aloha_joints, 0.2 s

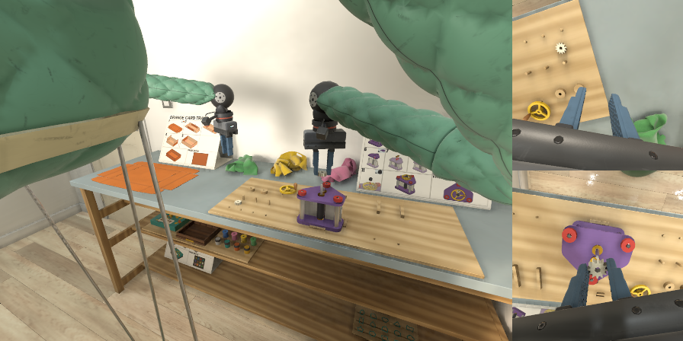R joints 22 45 -39 116 49 -100 27, 618 -272 187, 0 0 -100, -33 94 0, 26. L joints 66 38 -90 103 67 -79 36, 713 114 190, 0 0 -100, 51 86 0, 34. Torso joints 945. Base. Camera -77 -389 458, 84 41 -36, 42 -91 -5
[1.145, 0.671, -1.576, 1.795, 1.172, -1.381, 0.625, 0.31, 0.376, 0.786, -0.674, 2.029, 0.853, -1.743, 0.467, 0.24, 0.945, 0.000, 0.000, 0.000]

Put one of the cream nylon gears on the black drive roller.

[1.145, 0.671, -1.576, 1.796, 1.172, -1.381, 0.625, 0.31, 0.362, 0.781, -0.686, 2.008, 0.825, -1.716, 0.466, 0.00, 0.945, 0.000, 0.000, 0.000]
